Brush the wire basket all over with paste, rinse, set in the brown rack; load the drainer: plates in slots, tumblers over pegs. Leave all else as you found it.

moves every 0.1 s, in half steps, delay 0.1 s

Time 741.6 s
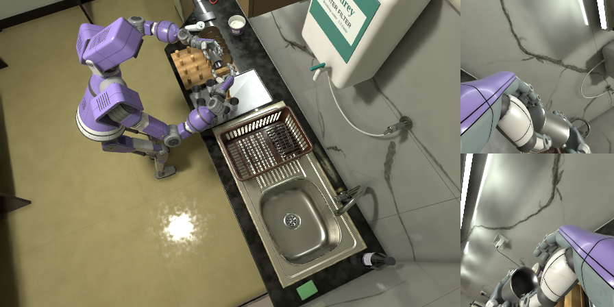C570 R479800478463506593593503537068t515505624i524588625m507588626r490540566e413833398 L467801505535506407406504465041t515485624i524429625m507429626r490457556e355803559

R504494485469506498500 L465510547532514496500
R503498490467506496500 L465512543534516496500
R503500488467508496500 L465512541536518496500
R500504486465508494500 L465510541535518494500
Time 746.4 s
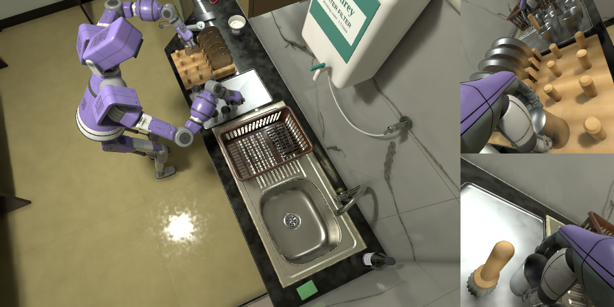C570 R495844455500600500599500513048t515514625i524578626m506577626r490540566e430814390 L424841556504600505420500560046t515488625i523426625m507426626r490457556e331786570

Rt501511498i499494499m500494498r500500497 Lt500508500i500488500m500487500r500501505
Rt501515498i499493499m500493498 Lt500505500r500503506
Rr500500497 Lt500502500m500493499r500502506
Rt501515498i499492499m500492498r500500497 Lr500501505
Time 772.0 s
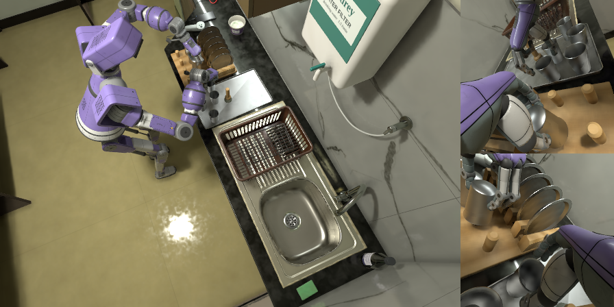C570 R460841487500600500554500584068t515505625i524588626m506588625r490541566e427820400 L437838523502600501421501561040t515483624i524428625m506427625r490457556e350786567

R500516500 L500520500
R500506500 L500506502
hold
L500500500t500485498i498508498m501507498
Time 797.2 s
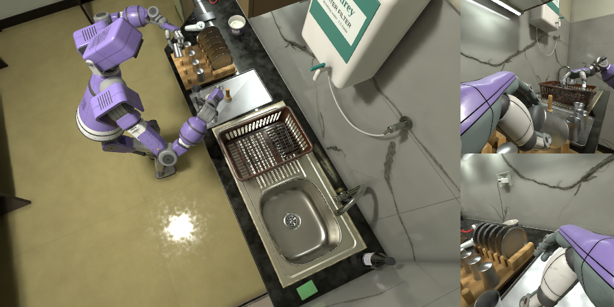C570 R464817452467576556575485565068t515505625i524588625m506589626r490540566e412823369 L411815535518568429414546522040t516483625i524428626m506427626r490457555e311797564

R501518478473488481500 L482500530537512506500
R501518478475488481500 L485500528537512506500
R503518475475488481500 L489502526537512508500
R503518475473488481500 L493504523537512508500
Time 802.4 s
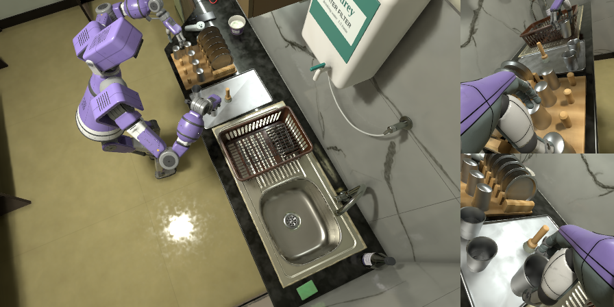C570 R466824438496600506555498583046t515515625i524576625m507576625r490542556e418811362 L411822546500597476413512548065t515493625i524413626m506413626r490460566e320791568

R505476511529508523500 L531474486466482504500
R506480515531508522500 L535476486464482504500
R504482518529510523500 L538478483464482504500
R504484518529510523500 L538480481466482504500
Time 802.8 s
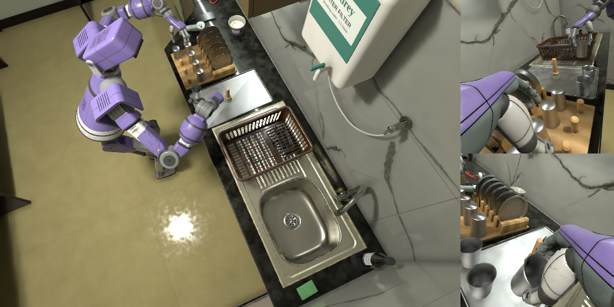C570 R467819442480594528562490578046t515515625i524576625m507576625r490542556e417814364 L419816541501587451407519532065t515493625i524413626m506413626r490460566e325796567

R504482520529510523500 L540480479466482504500
R501482522529510523500 L541480477464482504500
R501484524529512523500 L545484476466482502500
R501484528529512525500 L547486476466482502500
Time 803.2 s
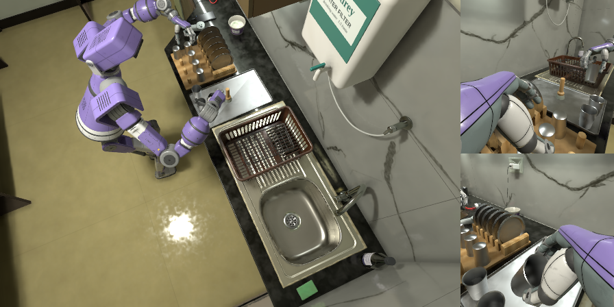C570 R467814447469581549570485570046t515515625i524576625m507576625r490542556e416819367 L428812536506572431403522514065t515493625i524413626m506413626r490460566e331802565

R500484530529510525500 L547486474464482502500
R500484534529510523500 L549486472464482502500
R501486538529512523500 L549488472466482504500
R501486542529512525500 L553488469466482504500
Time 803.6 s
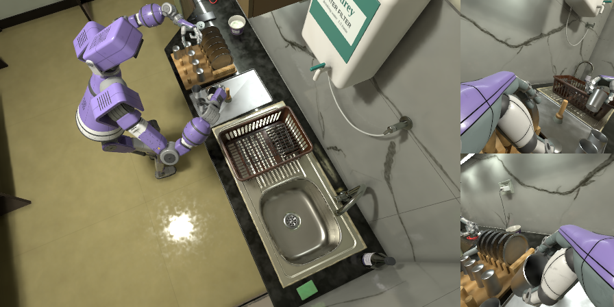C570 R466810455461562568578483560046t515515625i524576625m507576625r490542556e414824373 L439808529514552416402520496065t515493625i524413626m506413626r490460566e337807561

R502484546527512525500 L553488469466482502500e526522485
R504484550527512525500t502515498r499501500 L553490469466482502500
R507486554527512525500 L552490467464484502500
R511486557527512525500 L552488465464484504500
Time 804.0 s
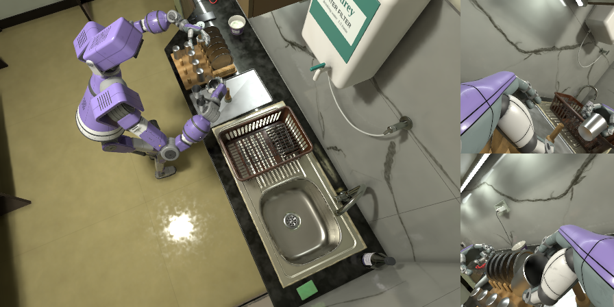C570 R467806467458538582586487550046t515515625i524576625m507576625r489543556e412830382 L451804522524529408403514479065t515493625i524413626m506413626r490460566e343813557

R517486558525510525500 L552488465464482504500
R521486560525510525500 L550488466464482502500
R525488559525510525500 L548490462468486504500
R527488557525510523500 L545492456476490503500
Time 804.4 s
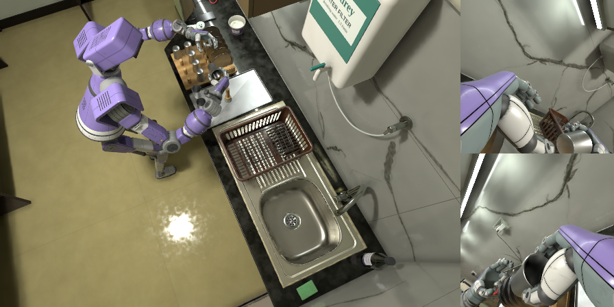C570 R472802480459514590591495542046t516514625i524576625m507576625r489543556e412833394 L462801514535507406406503465065t515493625i524413626m506413626r490460566e350817552

R524490545520508518500 L538492449484492502500
R515494526511506511500 L530498446492496501500e527494493
R505496511505502505500 L522498449
L519500455
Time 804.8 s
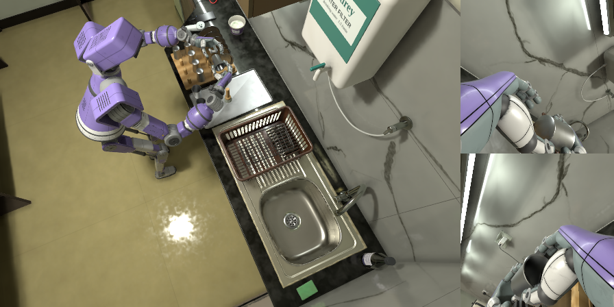C570 R476800486462501592592500538046t516514625i524576625m507576625r489543556e412834402 L469800503538499407407500462065t515493625i524413626m506413626r490460566e356817549

L514500466
R500500500500502500500 L509500477
L504500487
hold
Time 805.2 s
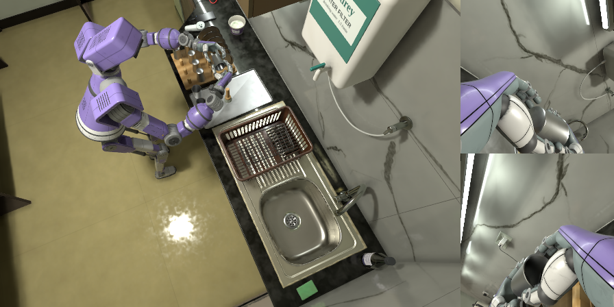C570 R476800487462500593593500538046t516514625i524576625m507576625r489543556e412834402 L471800497538500407407500462065t515493625i524413626m506413626r490460566e359816549

hold
L500500500
hold
Lt500495500i499505500m500506500
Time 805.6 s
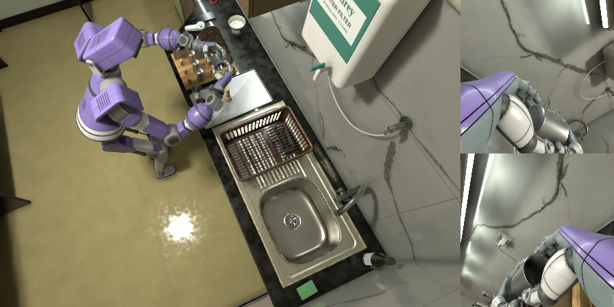C570 R476800487462500593593500538046t516514625i524576625m507576625r489543556e412834402 L471800497538500407407500462065t515493625i524413626m506413626r490460566e359816549

Lt500489500i499511500m500511500
Lt500489500i500511500m500512500
Lt500489500i500512500m500512500
Lt500491500i500505500m500506500
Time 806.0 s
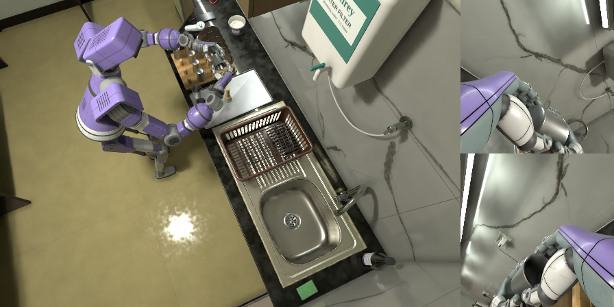C570 R476800487462500593593500538046t516514625i524576625m507576625r489543556e412834402 L471800497538500407407500462043t515483625i524425626m506425626r490460566e359816549

Lt500503500i500506500m500501499
Lt500497499i500502499m500504498
Lt501491498i500504499m500507498r500500498
Rt500515498m500493499 Lt501484497i499505499m500508498r500500497
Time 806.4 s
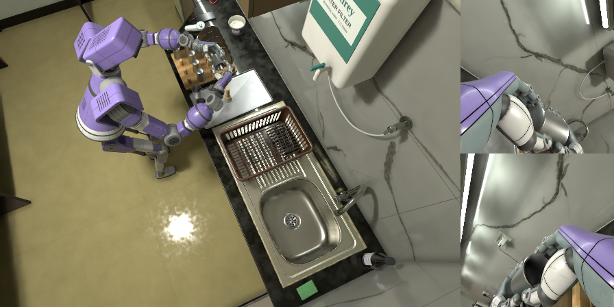C570 R476800487462500593593500538046t516514625i524576625m507576625r489543556e412834402 L471800497538500407407500462041t515484625i524428625m506427625r490460565e359816549

hold
Lt501484498i499507499m500509498r500500497
Li499508499r500500497
hold
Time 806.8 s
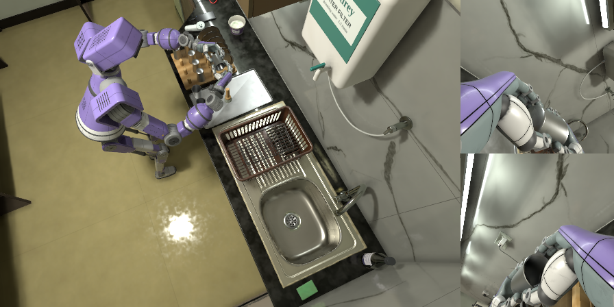C570 R476800487462500593593500538046t515514625i524576625m507576626r489543556e412834402 L471800497538500407407500462040t515482625i524428626m506427626r490460561e359816549

Lt501485497r500499497
hold
hold
Lr500499497
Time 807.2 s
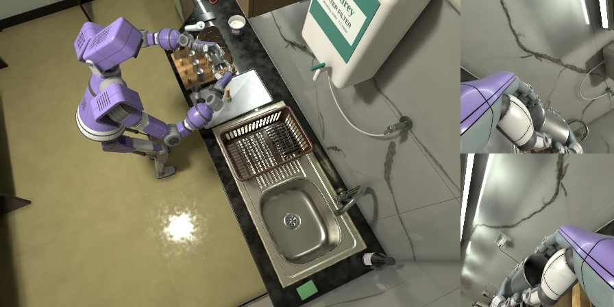C570 R476800487462500593593500538046t515514625i524576625m507576626r489543556e412834402 L471800497538500407407500462040t515483624i524428626m506427626r490459559e359816549

hold
hold
hold
Rt500508499i500496499m500496499
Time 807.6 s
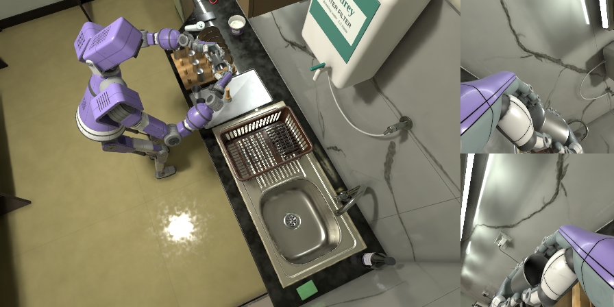C570 R476800487462500593593500538046t515514625i524576625m507576626r489543556e412834402 L471800497538500407407500462040t515483624i524428626m506427626r490458556e359816549

Rt500501500i500499500m500499500
Rt500499500i500501500m500501500
Rt500499500i500502500m500502500
Rt500499500i500503500m500503500
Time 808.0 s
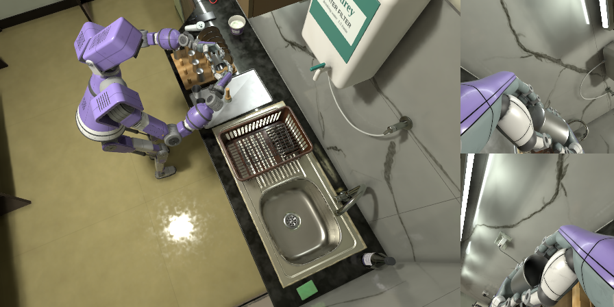C570 R476800486462500593593500538050t515512625i524577625m507577626r489543556e412834402 L471800497538500407407500462040t515483624i524428626m506427626r490458556e359816549

Rt500498500i500503500m500503500
Rt500492500i500509500m500509500r500498504
Rt500492500i500510500m500510500r500499505
Rt500495500m500508500r501499505
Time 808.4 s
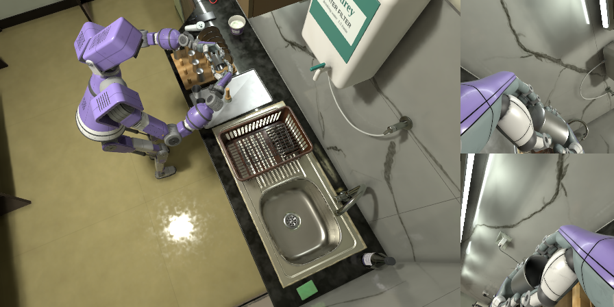C570 R476800487462500593593500538064t515506625i524585625m507585626r489542559e412834402 L471800497538500407407500462040t515483624i524428626m506427626r490458556e359816549

Rr501499506
Rt500501500
Rr500499504
R501500496
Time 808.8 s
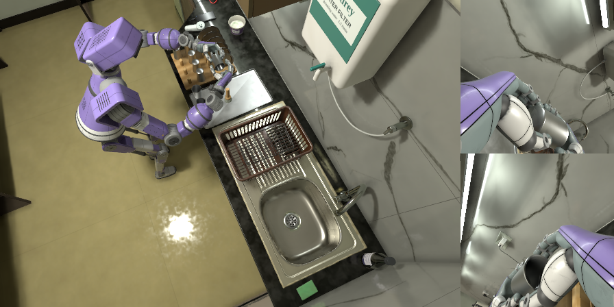C570 R476800487462500593593500538068t515505625i524588625m507589626r490541565e412834402 L471800497538500407407500462040t515483624i524428626m506427626r490458556e359816549

R505500489 L500500502
R507502477 L495500511
R510502465498498498500 L489500526502500500500
R497502462493496493500 L482500536510502499500
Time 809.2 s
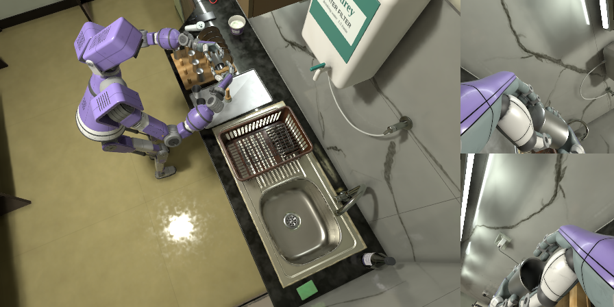C570 R477800482462501592592500538068t515505625i524588625m507589626r490540566e412834399 L470800500538500407407500462040t515483624i524428626m506427626r490458556e358817549

R474506471486494488500e494502470 L481502539520506498500
R455510481480492484500e488504467 L476504535528512497500
R446514486475492481500 L473504529532514496500
R444516491473490477500 L471506528536514496500
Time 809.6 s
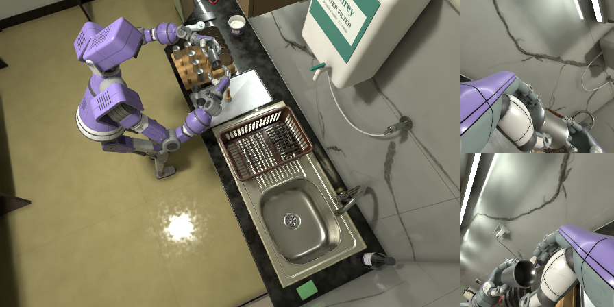C570 R469803477459518589590495543068t515505625i524589625m507589626r490540566e410834392 L465801507531517407405509470040t515483624i524428626m506427626r490458556e355814553

R449520494473490477500 L468510522538516495500
R455522495473490477500 L466510520536516496500
R461524495473488477500 L464510519536516496500
R463524496473488477500 L462512519536516496500
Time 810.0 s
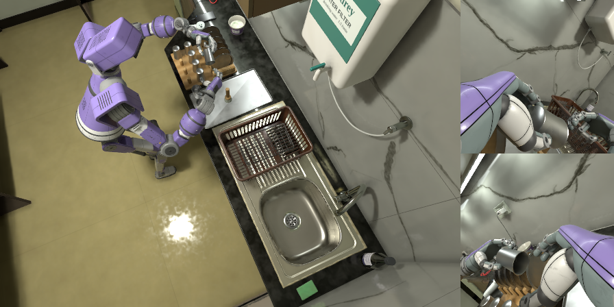C570 R459809475457543580585490551068t515505625i524589625m507589626r490540566e410832385 L457804512522541411403519485040t515483624i524428626m506427626r490458556e352810557

R468524498473490477500 L460514517536516498500
R471524497475490479500 L458514515536516498500
R474524499475488479500 L457514513536518496500
R474526501473488479500 L455516514536518496500
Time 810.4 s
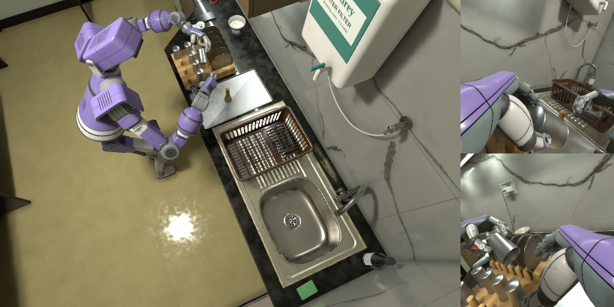C570 R452815474461564566579487560068t515505625i524589625m507589626r490540566e412829381 L448809516513563424403524503040t515483624i524428626m506427626r490458556e347805561

R476526501473490479500 L456516516534516498500
R478524503475490477500 L453518514534518498500e474472519
R480522504475490477500 L453518512534518498500
R480522504473488477500 L451518514536518498500
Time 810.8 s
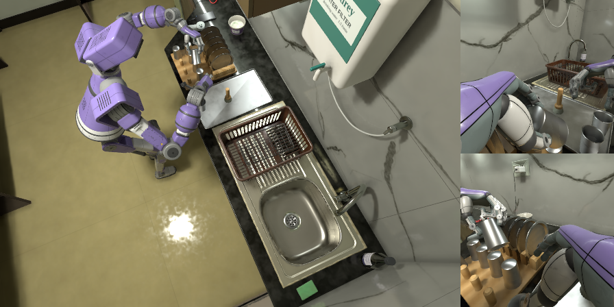C570 R448821474469581549572487568068t515505625i524589625m507589626r490540566e415827380 L438813520506581441405523521040t515483624i524428626m506427626r490458556e341800565

R482520504473488479500 L453516514534518498500
R483520506473490479500 L452518516534520498500
R481518508473490479500 L452518516536520498500
R481516510473488479500 L452518516534518498500
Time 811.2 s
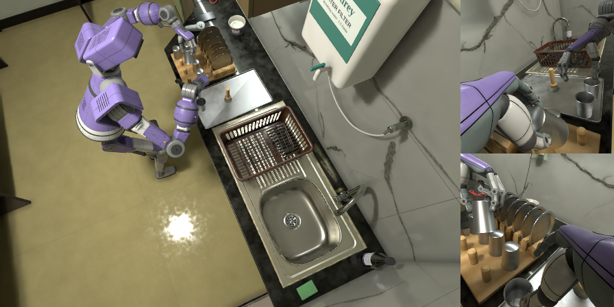C570 R444826475479593529564491576068t515505625i524589625m507589626r490540566e419824382 L427818524502593464410517539040t515483624i524428626m506427626r490458556e335795567

R483516510473488477500 L452518518534518498500
R485514512475490479500 L452516520534520500500
R485510512473490479500 L453516524534520500500
R487508510478490483500 L462514523528516499500
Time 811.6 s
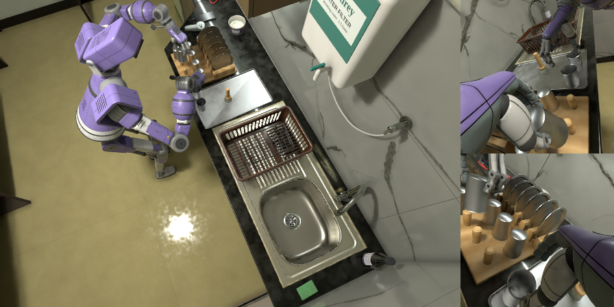C570 R441829477493599508557497582068t515505625i524589625m507589626r490540566e424821389 L417821530500599489417506555040t515483624i524428626m506427626r490458556e328790569

R489506507484494486500 L472510516522512499500
R493502505491496491500 L483504508514508500500
L493502505
hold
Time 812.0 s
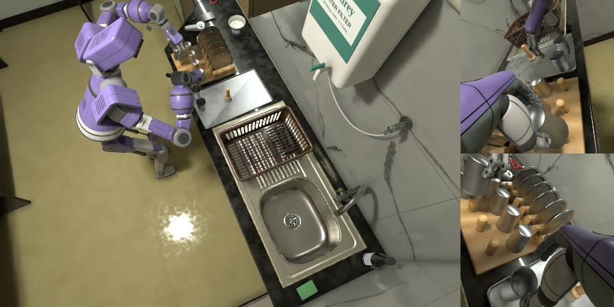C570 R440830477501600500554500584068t515505625i524589625m507589626r490540566e426820392 L412823533500600500420500560040t515483624i524428626m506427626r490458556e325788569

hold
hold
R502510500 L502512498502500498500
R502520500 L501526496503500496500
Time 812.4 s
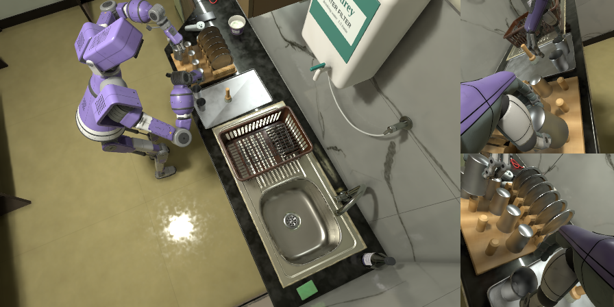C570 R440830477500600500554500584068t515505625i524589625m507589626r490540566e426820392 L413824533501600501420500560040t515483624i524428626m506427626r490458556e325788569

R502534498 L501544496501500496500
R502546500 L502556498501500496500
R502550500 L500562498
R500542500 L500554498
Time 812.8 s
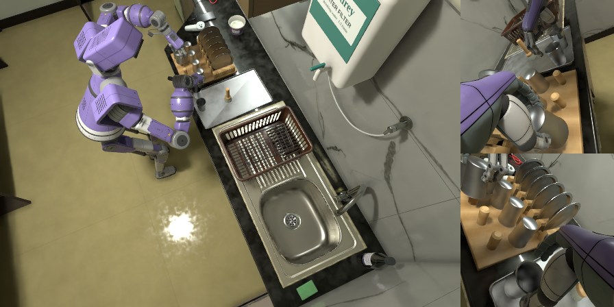C570 R441839477500600500554500584068t515505625i524589625m507589626r490540566e422823389 L413835532503600502420502560040t515483624i524428626m506427626r490458556e323791568

R500530500 L500538500
R500518500 L500520500
L500508500
hold
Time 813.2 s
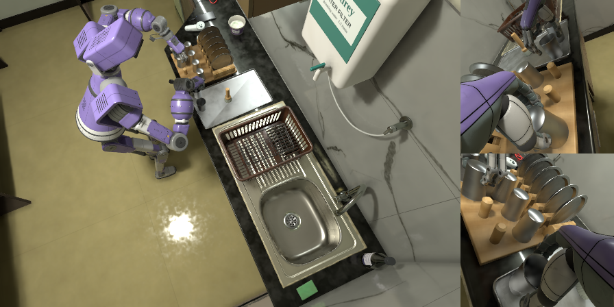C570 R441844477500600500554500584068t515505625i524589625m507589626r490540566e421825388 L413841532503600502420502560040t515483624i524428626m506427626r490458556e323793568

hold
Rt500502500i500497500m500497500 Lt500488498i500505498m500506498r500499500
Rt500507500i500491500m500492500 Lt500496500i500502500m500502500
Rt500511500i500488500m500488500 Lt500501500i500499500m500499500r500501500
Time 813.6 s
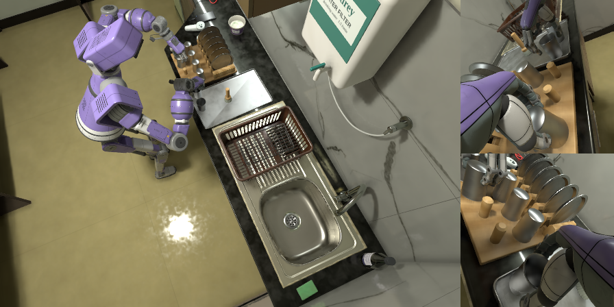C570 R441844477500600500554500584063t515507625i524585625m507586626r490540566e421825388 L413841532503600502420502560041t515483624i524428625m506427626r490457556e323793568

Rt500510500i500488500m500488500 Lt500501500i500499500m500499500r500501500
Rt500510500i500495500m500494500 Lt500502500i500498500m500498500
Rt500498500i499500500m500499500 Lt500502500i500497500m500498500
Rt501504499i499498500m500498499 Lt500505500i500493500m500494500r500500502
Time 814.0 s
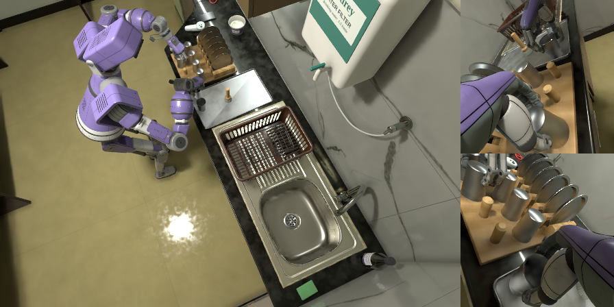C570 R441844477500600500554500584049t515514625i524578626m507577626r490540566e421825388 L413841532503600502420502560045t515486625i524426626m506425626r490458556e323793568

Rt501509498i499494499m499494498r500500497 Lt500509500i500488500m500489500r500501505
Rt501515498i500493499m499493498 Lt500507500i500489500r500502506
Rr500500497 Lt500504500m500494499r500502506
Rt500515498i499492499m500492498r500500497 Lr500500505
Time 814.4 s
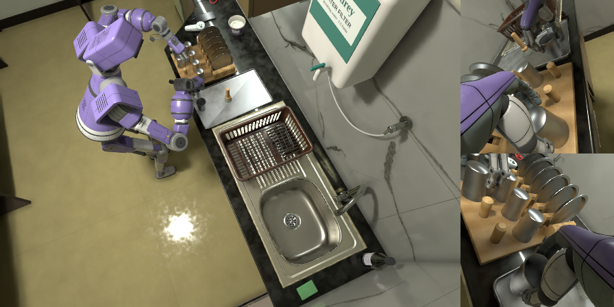C570 R441844477500600500554500584047t515514624i524577625m506576625r490541563e421825388 L413841532503600502420502560064t515493625i524414626m506414626r490460562e323793568

hold
Rr500500497 Lr500500502
Rr500501497
L500498500r500500501
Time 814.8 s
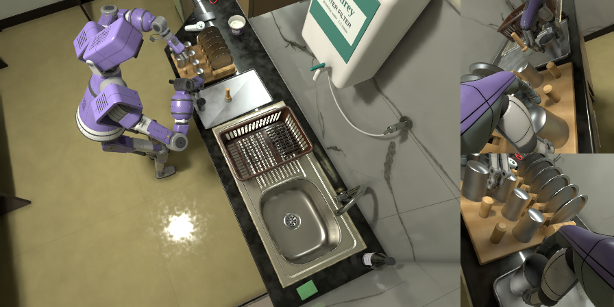C570 R441844477500600500554500584047t515514624i524576625m506576625r490541559e421825388 L413841532503600502420502560065t515493625i524413626m506414625r490460565e323793568

Rr500501497 L500490500
R500498500 L500480500
R500484500 L500458500498500498500
R500466500r500501499 L502438498494498499500
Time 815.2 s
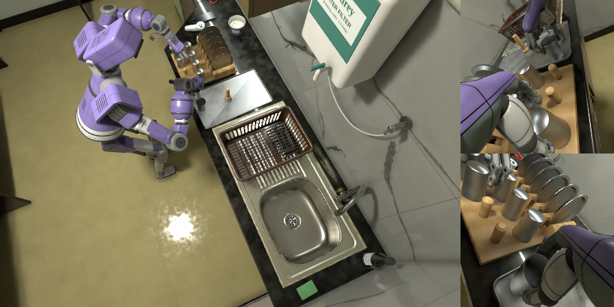C570 R441843477500600500554500584047t515514624i524576625m506576625r490542557e421824388 L413836532504600501420502560065t515493625i524413626m506414625r490460566e323791568

R500442500 L506436497484496502500
R500424500500500502500 L512444497474492503500
R502424500504502503500 L520454496468490504500
R504436498511506507500 L526460495464488504500e516502500
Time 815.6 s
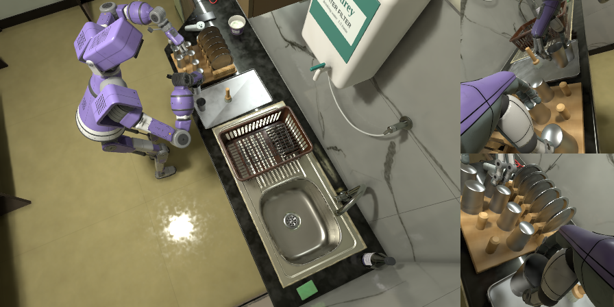C570 R441828477499600502554499584047t515514624i524576625m506576625r490543556e426820392 L415823530502599485417510555065t515493625i524413626m506414625r490460566e324790569

R505458495520510512500 L530464494462486505500
R507476495526512515500 L534468494464484504500
R510486497530514518500 L537474491466484506500
R510488501531514520500 L539474493466484506500
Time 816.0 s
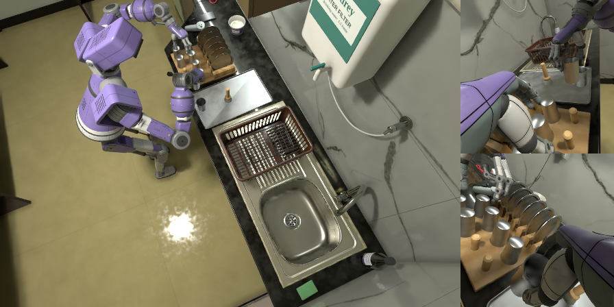C570 R442821477490597520562490578047t515514624i524576625m506576625r490543556e424821388 L422816528502591459411520541065t515493625i524413626m506414625r490460566e330792568

R512490503531512520500 L541476493464484504500
R515490504531512520500 L545478492464484504500
R517490506531510520500 L547480492465482506500
R517490508531510520500 L547482492466482506500
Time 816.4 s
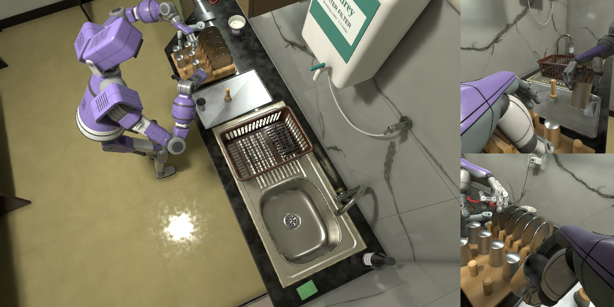C570 R444818479478588543570483569047t515514624i524576625m506576625r490543556e418826385 L432810525504577437406524524065t515493625i524413626m506414625r490460566e336797566

R519492510531510520500 L547486490466482506500
R520492512531508522500 L547486490466482504500
R524492511529508523500 L547488490464482504500
R528490513529508523500 L547490488465482506500
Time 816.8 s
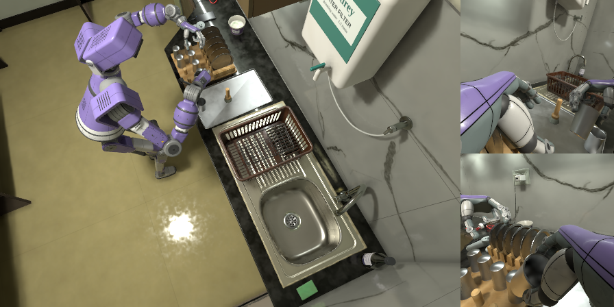C570 R448816482468571563577481560047t515514624i524576625m506576625r490543556e412831385 L443807523510559420403524505065t515493625i524413626m506414625r490460566e342802563

R530488514531508524500 L547490486466482506500
R532488512529508525500 L545490486466482506500
R534488512527508525500 L540492485466482506500
R538486511529506525500 L540494485466482506500e515516488
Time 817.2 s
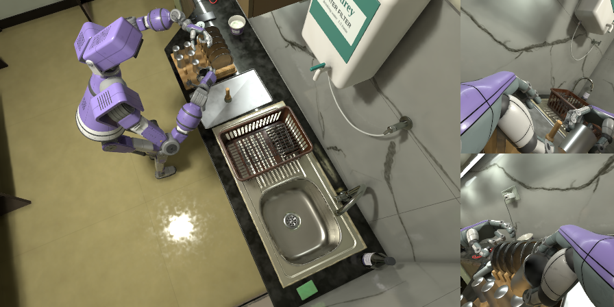C570 R455812485461549578584484552047t514514624i524576625m506576625r490543556e409834390 L453804519519538409402517487065t515493625i524413626m506414625r490460566e347807560

R541482509529506525500 L538494483466482504500
R545480507527508527500 L536492481464482504500
R547476504525508527500 L532494480466482504500
R551474502525508527500 L530496478466482506500
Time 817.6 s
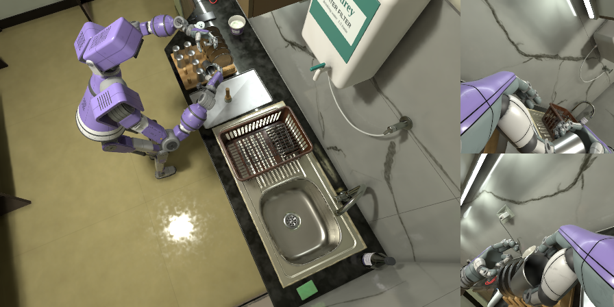C570 R465807487458523588589490545047t514514624i524576625m506576625r490543556e409835396 L461801515530515406405508471065t515493625i524413626m506414625r490460566e350811556

R552470498525508525500 L527496471470486504500
R550472496521510524500 L526494465478490503500
R536478496514508518500 L524498453488494501500
R520488498509504511500 L524498449496496500500
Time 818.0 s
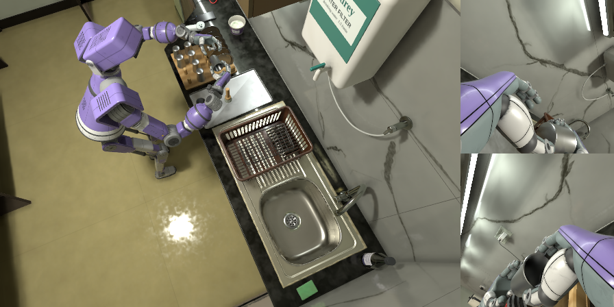C570 R475801487461502592592499539047t514514624i524576625m506576625r490543556e411834402 L467800507538500407407500462065t515493625i524413626m506414625r490460566e354813554

L520500451
R502498500 L517500460
L512500470e518484502
L508500481e513484504
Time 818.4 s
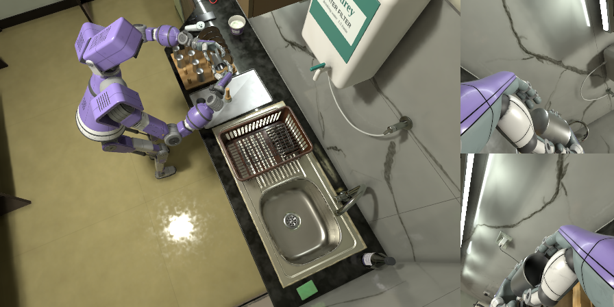C570 R476800487462500592592500538047t514514624i524576625m506576625r490543556e412834402 L471800498538500408408500462065t515493625i524413626m506414625r490460566e359810553

L503500492e506492503
Le502498502
L500500500
hold
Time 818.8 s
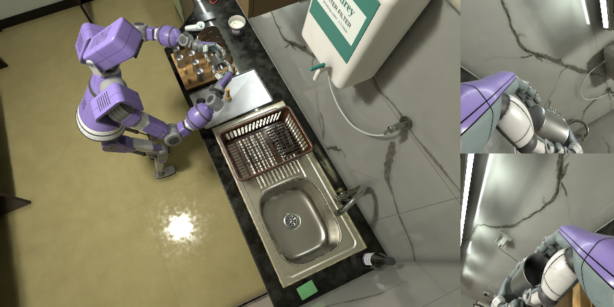C570 R476800487462500592592500538047t514514624i524576625m506576625r490543556e412834402 L471800497538500408408500462065t515493625i524413626m506414625r490460566e360809554

Lt500498500i500502500m500503500
Lt500492500i500507500m500508500
Lt500489500i500511500m500512500
Lt500489500i500511500m500512500
